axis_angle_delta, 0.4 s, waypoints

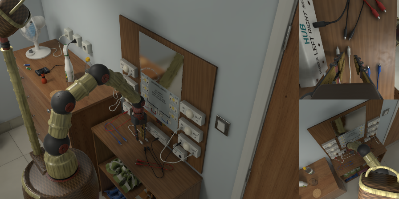R 592 67 49, -2 -6 -100, -100 8 1, 30. Base. Camera -300 -1181 1513, 49 63 -60, 79 -62 0

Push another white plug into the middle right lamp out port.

position: 0.0 0.0 -2.0; rotation: -0.01 -1.00 0.02 0.6; gripper: 2.2
base: 0.0 0.0 0.0
